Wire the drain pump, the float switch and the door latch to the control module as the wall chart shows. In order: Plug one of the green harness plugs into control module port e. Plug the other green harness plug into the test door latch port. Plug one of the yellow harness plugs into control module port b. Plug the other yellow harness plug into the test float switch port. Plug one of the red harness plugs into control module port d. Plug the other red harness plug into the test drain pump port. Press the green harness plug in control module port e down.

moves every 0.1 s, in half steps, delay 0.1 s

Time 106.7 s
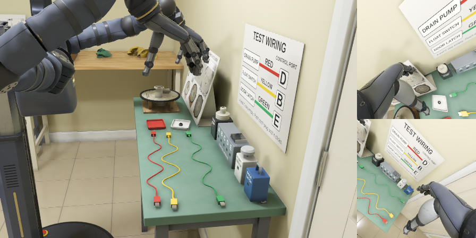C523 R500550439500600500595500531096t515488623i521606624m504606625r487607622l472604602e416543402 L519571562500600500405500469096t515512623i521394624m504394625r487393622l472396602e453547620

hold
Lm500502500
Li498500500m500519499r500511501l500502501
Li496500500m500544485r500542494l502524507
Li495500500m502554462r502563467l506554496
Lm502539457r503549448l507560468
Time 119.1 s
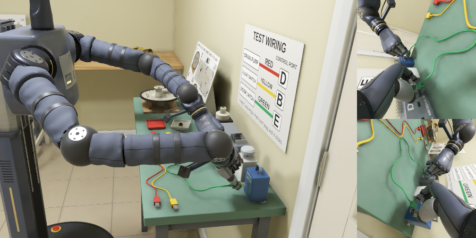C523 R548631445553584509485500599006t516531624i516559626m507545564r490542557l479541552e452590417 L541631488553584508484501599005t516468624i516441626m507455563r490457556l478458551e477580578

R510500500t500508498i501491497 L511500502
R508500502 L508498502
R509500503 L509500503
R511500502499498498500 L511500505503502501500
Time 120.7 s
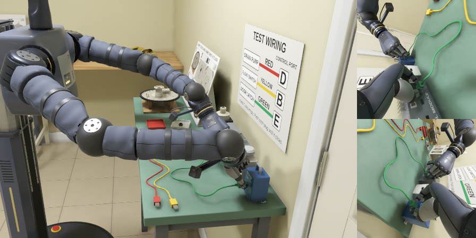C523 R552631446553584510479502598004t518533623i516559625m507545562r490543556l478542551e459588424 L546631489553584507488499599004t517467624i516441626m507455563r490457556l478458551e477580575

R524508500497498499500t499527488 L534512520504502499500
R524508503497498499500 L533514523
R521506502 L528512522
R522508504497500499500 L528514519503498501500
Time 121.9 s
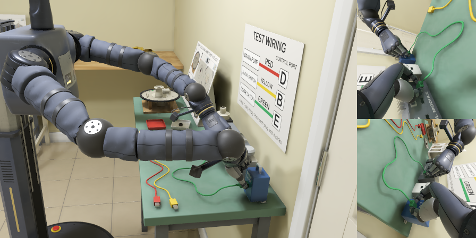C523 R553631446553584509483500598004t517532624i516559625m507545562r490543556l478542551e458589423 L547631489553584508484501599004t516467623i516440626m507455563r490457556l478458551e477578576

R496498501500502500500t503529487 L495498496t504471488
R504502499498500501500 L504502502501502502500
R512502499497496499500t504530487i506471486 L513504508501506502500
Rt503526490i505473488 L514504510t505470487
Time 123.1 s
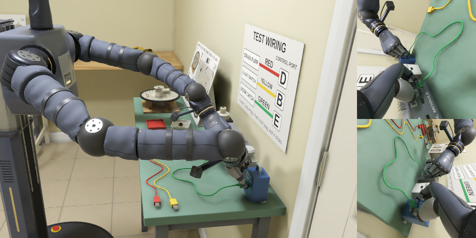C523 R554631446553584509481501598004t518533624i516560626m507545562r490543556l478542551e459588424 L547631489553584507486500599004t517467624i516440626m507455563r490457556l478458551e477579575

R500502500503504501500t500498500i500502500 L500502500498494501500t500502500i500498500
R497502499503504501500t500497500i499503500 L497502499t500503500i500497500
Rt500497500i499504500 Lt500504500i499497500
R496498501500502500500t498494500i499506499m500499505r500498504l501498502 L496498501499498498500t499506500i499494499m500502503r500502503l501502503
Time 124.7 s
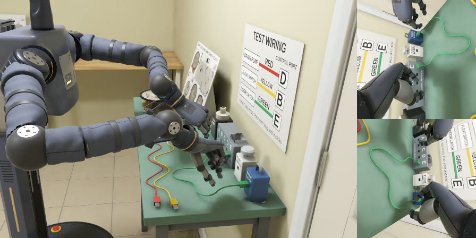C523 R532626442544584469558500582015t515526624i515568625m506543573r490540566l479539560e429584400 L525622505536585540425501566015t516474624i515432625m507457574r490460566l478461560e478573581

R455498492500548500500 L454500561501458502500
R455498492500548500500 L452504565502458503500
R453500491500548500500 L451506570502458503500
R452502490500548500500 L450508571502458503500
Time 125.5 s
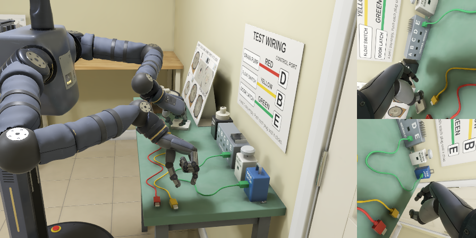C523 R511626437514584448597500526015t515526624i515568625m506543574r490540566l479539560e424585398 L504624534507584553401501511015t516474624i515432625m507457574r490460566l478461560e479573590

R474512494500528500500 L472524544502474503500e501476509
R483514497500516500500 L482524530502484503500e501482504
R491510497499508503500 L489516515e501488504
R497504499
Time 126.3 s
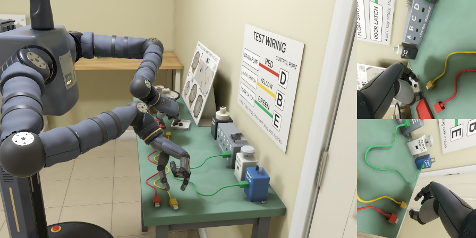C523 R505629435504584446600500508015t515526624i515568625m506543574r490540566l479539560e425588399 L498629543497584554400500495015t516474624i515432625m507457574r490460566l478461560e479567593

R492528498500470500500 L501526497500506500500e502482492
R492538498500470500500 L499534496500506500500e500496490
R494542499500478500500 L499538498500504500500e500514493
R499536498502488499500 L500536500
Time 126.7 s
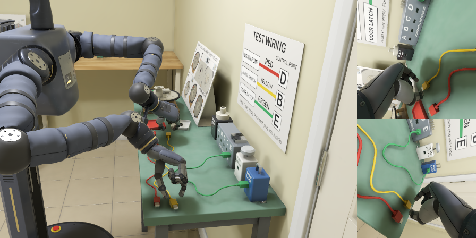C523 R504635435514584447596501526015t515526624i515568625m506543574r490540566l479539560e419585397 L498635542499584555400500498015t516474624i515432625m507457574r490460566l478461560e479566591

R500528500 L501528502
R500514500 L500514500
R498504501500500500500
hold
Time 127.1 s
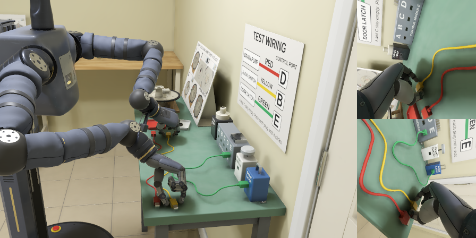C523 R505640435516584448596500529015t515526624i515568625m506543574r490540566l479539560e418585396 L499640542499584555400500499015t516474624i515432625m507457574r490460566l478461560e479569591

hold
Rt500503500i500497500 Lt500497500i500503500
Rt500504500i500496500 Li500504500
Ri500496500 Lt500496500i500504500
Rt500503500i500496500 Li500504500
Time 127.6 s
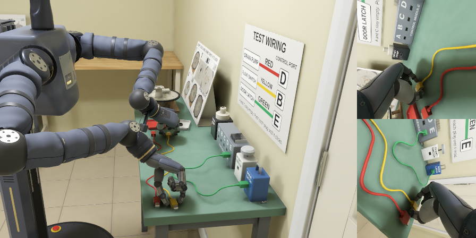C523 R504640435516584448596500530011t515528624i515566625m506543574r490540566l479539560e418585396 L499640542499584555400500499012t516472624i515435625m507457574r490460566l478461560e479569590

Rt499503500i500496500 Lt499497500i500504500
Rt499503500i500495500 Lt499497500i500504500
Rt500503500i501495500 Lt500497500i501505500
R500500500i501496499 Li501503499
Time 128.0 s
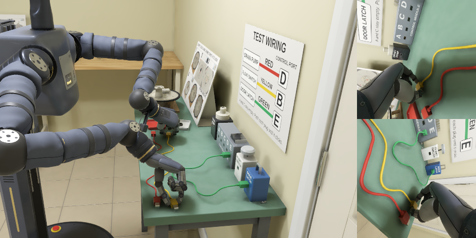C523 R504640435516584448596500530006t515531624i515562626m506543574r490540566l479539560e418585396 L498640542499584555400500499007t515470624i515438626m507457574r490460566l478461560e479569591

Rt501508498i501492497m500501498r500500498l500501498 Lt501492498i501508497m500500498r500500498l501500498
Rt502514495i502487495m500500497r500500497l501500497 Lt502487496i502513495m500500497r500500497
R501496502m500500497r500500497l501500497 L500496500500502500500m500500497r500500497l501500497
R503478505500496500500t502515496i502487496m500500497r500500497l501501497 L504478495500504500500t501486496i502513496m500500497r500500497
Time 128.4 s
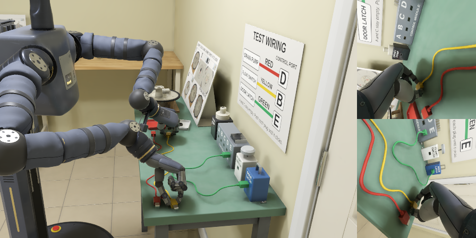C523 R504640435516584448596500530005t515532624i516560625m506544572r490540564l479539558e418585396 L499640542499584555400500499005t515469624i516440625m507457572r490460564l479460558e479569591

R508456512500492500500m500500497r500500497l501500498 L509456489500508500500m500500497r500500497l500500498
R520444522500478500500m500500497r500500497l500500498 L518444477500522500500m500500497r500500497l500500498
R531444534500464500500i502486495m500500497r500500497l500500498 L529446468500538500500
R540454543500456500500 L536456461500544500500m500500497r500499497l500499498e498454508
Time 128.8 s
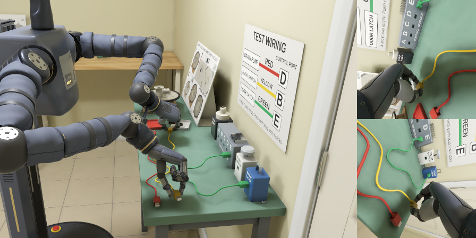C523 R507632438520584449593500537004t515533624i516560626m506544568r490540560l479539555e418583396 L501632539504584555400500507005t515468624i516440625m507456569r490460561l479460555e479564591

R542466546500454500500m500500497r500501498l500501498 L539466458500546500500e497462507
R542476544500454500500 L541476457498546501500m500500497r500499498l500499498e497474514
R544482543502454499500m500500497r500501498 L540482460498546501500e497482517
R543488541502454499500e528498510 L540488463499546498500m500499498r500499498l500499498e497486517
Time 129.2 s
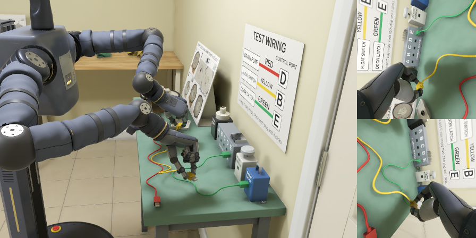C523 R516624448535584458576501565004t515533624i516560625m506544565r490541558l479540552e423582397 L510624530521584550408499540005t515468624i516440625m507456565r490459558l478459553e479556593

R542494539500454500500m500501498r499501499l500501499 L539492465499546498500
R541496535500454500500 L537496469498546501500
R540502533500454500500 L537502472498548501500t502486496m500499499r499498499
R539504529500454500500r500502499 L536506475497548499500
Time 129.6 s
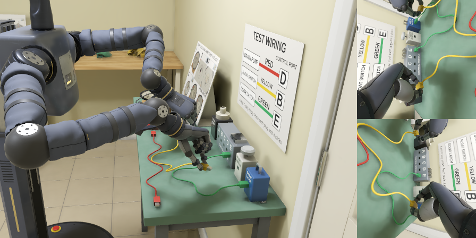C523 R526623457547584473549501587005t515533624i516560625m506545563r490542556l478541551e430583400 L519622522537584541427499568006t515468624i516440625m507455564r490458556l478458551e478554596

R537508525500454500500 L537510479497546499500e497504524
R536512524502454499500 L535514483498546501500e496498519
R536516521502454499500 L535516488500546500500
R536518517500452500500 L533522492498546501500
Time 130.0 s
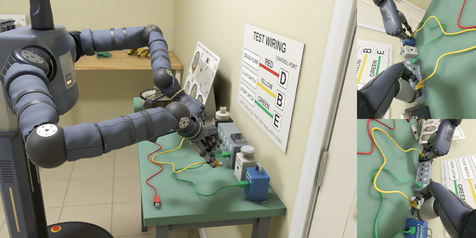C523 R534624463553584490518500598005t515533624i516560625m506545562r490543556l478542551e438586405 L527624517548584525454499589006t516468624i516440625m507454563r490457556l478458551e477555600

R536520514500456500500 L534526496498544501500
R532526512500470500500 L532526500497530499500
R527524508499484498500 L528522502497516499500
R514514503 L516516501
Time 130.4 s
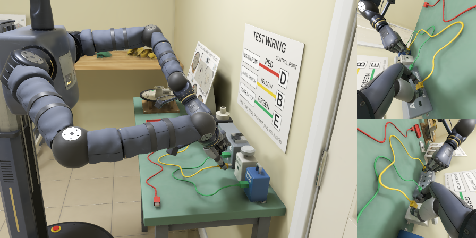C523 R542629467553584507488500599005t515533624i516560625m506545562r490543556l478542551e448590414 L534629515554584510482500598006t516468624i516440625m507454563r490457556l478458551e477555601

R504504499
hold
R497500499500500500500
hold
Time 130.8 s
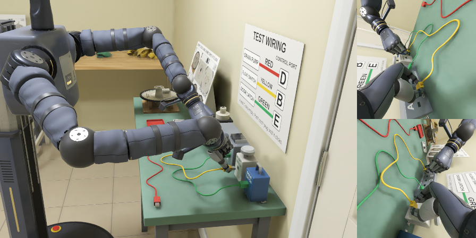C523 R544631467554584508485500599005t515533624i516560625m506545562r490543556l478542551e450591416 L536631515554584508485500599006t516468624i516440625m507454563r490457556l478458551e477556601

R500500500
L500500500
R504500502502502499500 L504500499501498497500
R511500505503502498500 L509502499499494496500
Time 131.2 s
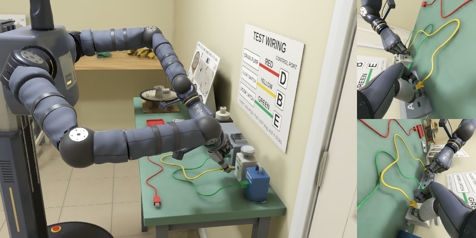C523 R544631467554584508485500599005t515533624i516560625m506545562r490543556l478542551e450591416 L537631515554584508485500599006t516468624i516440625m507454563r490457556l478458551e477556601

R512502504502502499500 L512502499
R511500502 L510500500
R509500503 L508500502
R508500502 L508500502
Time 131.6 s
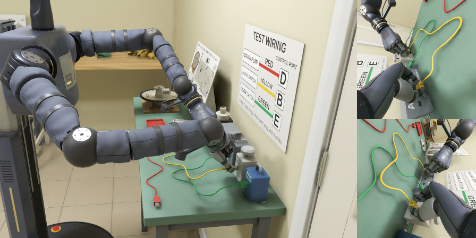C523 R546631468554583508487499599005t515533624i516560625m506545562r490543556l478542551e451592417 L539631515555583509482501598006t516468624i516440625m507454563r490457556l478458551e478558600

R510500500 L511500505
R511500502499498498500 L513500505502502499500
R510500500
hold
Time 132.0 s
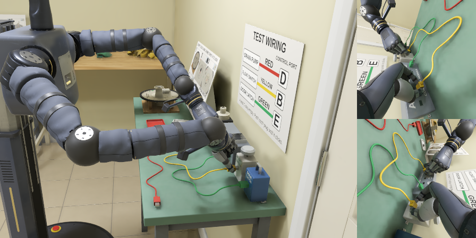C523 R548631468555583508486499599005t516532624i516560625m506545562r490543556l478542551e453592419 L540631515555583509483501599006t517468624i516440625m507454563r490457556l478458551e478557599

R507500500500500500500
Rt499514495
R507502500t500517494i503483494m500500501 L508502504t500484494i503516494
R510502500t501526489i505474489r500500501 L511502505500500500500t501474489i505525488m499501501r500500501
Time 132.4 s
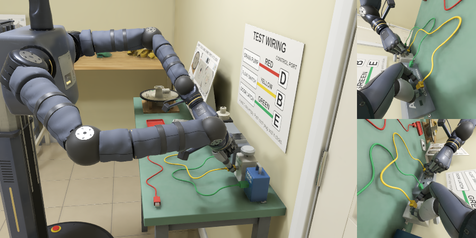C523 R548631468555583509485499599005t516533624i516560625m506545562r490543556l478542551e453592419 L540631515555583509484500599006t517468624i516440625m507454563r490457556l478458551e478557599

R512502499499498498500t502529487i506471486 L513502508500502500500t501472487i505528486m499501500
R516502499497496499500t502530487i506470486 L517504510503504501500t501471488i505529486e500500500
R519504499496496501500r500500499 L521506512506504501500r500500499e501502497
R520504498494494499500m500500499 L525506515506504501500e500506500
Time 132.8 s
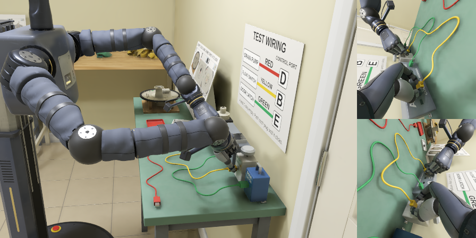C523 R549631468554583509483500599004t517534624i516560625m506545563r490543557l478542551e454592420 L541631516555583508486500599004t517467624i517440625m506455563r490457556l478458551e478557599

R525506497496494498500 L529508517504504499500e502508499
R527508496 L529510517504504499500e501514504
R528508498497498499500 L531510517e501516504
R525508497 L531512517503500501500e501518504
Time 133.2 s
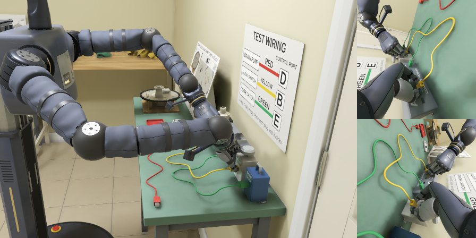C523 R550631468554583509479502598003t517535624i515561626m507545562r490543556l478542551e457591423 L542631516555583508490497599004t518466624i517440625m506455563r490457556l478458551e478558599

R523508498496500498500 L526512516503500501500e499512506
L527512515e499508503
R524508500 Le502508499
L527512515504500499500
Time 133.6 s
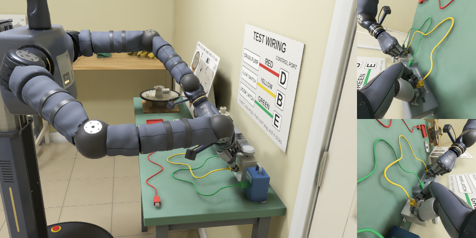C523 R550631468554584509478504597003t518535624i515561626m507545562r490543556l478542551e458590424 L543631516555583507491497600004t519466624i517440625m506455563r490457556l478458551e478560599

L527512515503498501500
R513506501504510499500 L516508509497490499500
R502504499510516500500 L501506502492482498500
R496502501510514500500 L495504496492484498500
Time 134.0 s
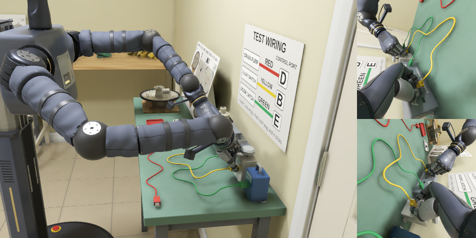C523 R550631468555583508482502598003t517535624i515561626m507545562r490543556l478542551e457591423 L543631516555583508488498599004t518466624i517440625m506455563r490457556l478458551e478560599

R492500503 L491500494t502472487
Rt504529487 L492500496499498498500
R497500502 L495500496
R506500501498498501500 L504502502503504501500
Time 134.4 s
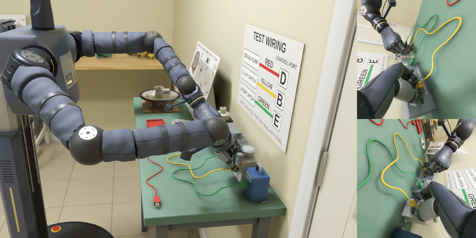C523 R550631468555583509486499599004t515534624i516560626m507545562r490543556l478542551e454592420 L542631516555583509482501598004t516466624i517440625m506455563r490457556l478458551e478561601

R513502498497496499500 L512504506503506501500
R513504498 L513504508503504501500
R512504499 L512504506
R510504500 L512504506
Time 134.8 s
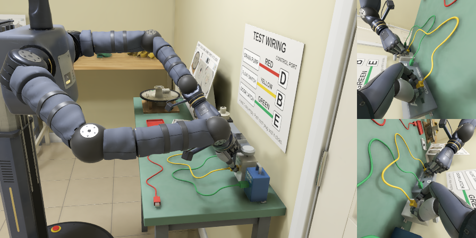C523 R550631468555583509484500599003t517534624i515560626m507545562r490543556l478542551e456592422 L543631516555583508486500599004t517466624i517440625m506455563r490457556l478458551e478560600

hold
Rt503522491i504477490 L509504506500498500500t502478492i503523491
R507504500t501508498i501492498 L506504505t501493498i501508498
R503504501501502502500t499499500i498500500 L503504501497496499500t499501500i499500500
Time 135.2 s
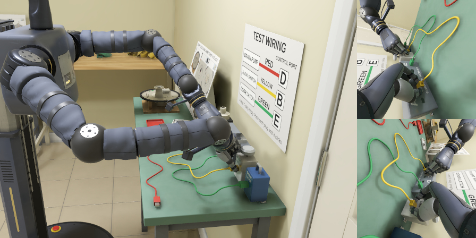C523 R551631468555583509484500599004t519534624i520561626m507545562r490543556l478542551e456592422 L543631516555583508485500599004t519466624i521439626m506455563r490457556l478458551e478560600

R497504499501504502500t498498500i496502500 L497504499t498502500i497499500
R497502499503504501500t499497500i499503500 L497502499498496501500t499503500i499497500
Rt500496499i499504499 L499502498t500504500i499496499e501498497
R497498499500502500500t499494500i499505499m500499505r500498504l500500503 L496498498500498500500t499505500i498495499m500501505r500502504l500502504e501496497
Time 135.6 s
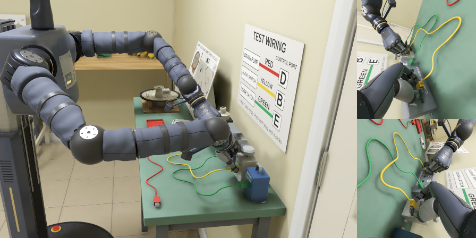C523 R550631468555583509486499599009t517530624i516564626m507545562r490543556l478542551e455592421 L543631516555583509482501598009t517469624i517436626m506455563r490457556l478458551e478561601

R483484497500510500500m500499504r500499504l500499503 L482484498500492500500t498504500m500502507r500501504l500501503e499494506
R467472494500520500500t499498501m500499507r500498506l501498506 L466474499500482500500m500501507r500502507l501502505e497498514
R457470491500532500500m500500504r500500504l500499503 L458470502500470500500i499500500m500500502l501500503e498500511
R456474489500542500500r500500503l500500503 L456474506500460500500m500500502r500500503l500500503
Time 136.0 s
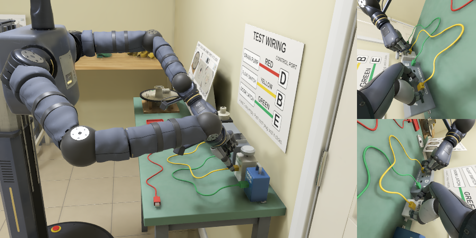C523 R546628467555583503497499600015t516525624i515568625m507543569r490541561l479540556e451591416 L538628516554583514474501596015t516474624i516431625m506457570r490459562l478461556e478560602

R454480486500548500500t499500500i500499500m500500502r500500502l500500502 L455478509500454500500m500500502r500500502l500500502
R454484483501550502500m500500502r500500502 L455484512500452500500r500500502
R450488481501550502500m500500502r500500502 L451486517500452500500m500500502l501500501e504494481
R449490479501550502500m500500502l501500501 L447490522501452502500m500500502r500500501l501500501e503490476
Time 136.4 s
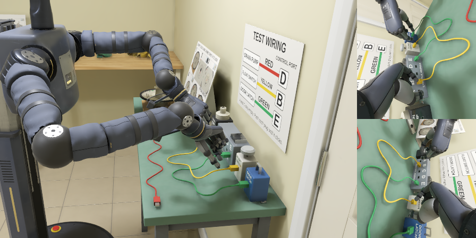C523 R536624463552584483532499595015t515526625i515568625m507543571r490541564l478540558e440586406 L528623519546584530443502582015t516474624i515431625m506457572r490460565l478461558e478561601

R444492475500550500500m500500502r500499501e460486474 L443492527501454502500m500499502e503492476
R443494471500550500500m500500502r500499501l500499501 L440496529501454502500l500501501
R442494469500550500500 L440496532501454502500m500499501
R438502467499550503500 L433502534502452503500
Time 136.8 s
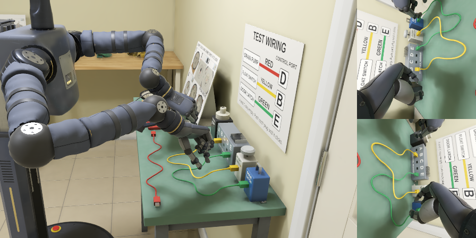C523 R523622456543584466563499577015t515526625i515568625m507543573r490540566l479539559e431583400 L515622525533584543419502558015t516474624i515432625m506457574r490460566l479461559e478559598

R439500464501550502500 L431504538502452503500
R438504463500550500500 L431506541501452502500e502512482
R436508459498550501500 L429510542501454502500e502498482
R434512461499550503500 L429514544502454503500e501478473
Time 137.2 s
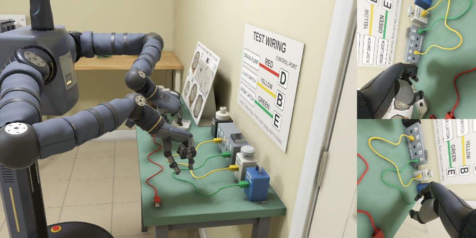C523 R509623448528584453587499550015t515526625i515568625m507543574r490540566l478539560e424582397 L500622534516584551404502527015t516474624i515432625m506457574r490460566l479461559e479562594

R439516462499550503500 L433516544502454503500e500470471
R444522465498546501500 L440520539502458503500e499474474
R459524472498534501500 L454526529502468503500e500482478
R472526481499520503500 L469526522502480503500e499486481
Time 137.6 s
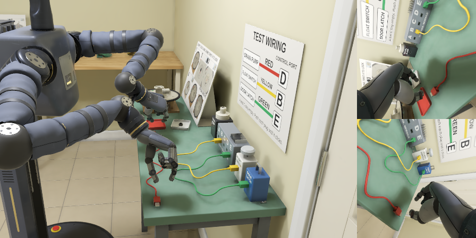C523 R496626440510584446598499518015t515526625i515568625m507543574r490540566l478539560e420581396 L486626542499584553400501496015t516474624i515432625m506457574r490460566l479461559e479557590

R486518490499510503500 L484518511502490503500e500492490
hold
hold
hold
